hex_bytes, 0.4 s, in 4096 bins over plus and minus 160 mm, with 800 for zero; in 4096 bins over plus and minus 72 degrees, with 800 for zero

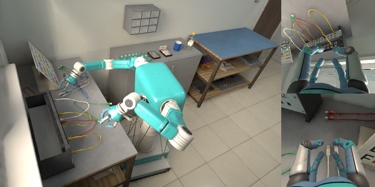R -443 1096 1196, -48 69 -54, -22 51 83, 36, tips 0 -25 123, 25 0 123, 0 25 123, -25 0 123. L -67 839 704, -58 82 2, 57 42 -71, 36, tips 0 25 123, 25 0 123, 0 -25 123, -25 0 123. Base. Camera 1164, 10 66 75, 99 -14 0

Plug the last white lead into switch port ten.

7A086388F800800800B62800800800800800800800800800800800800800800800800800800B80800800800800800800800800800800800800800800800
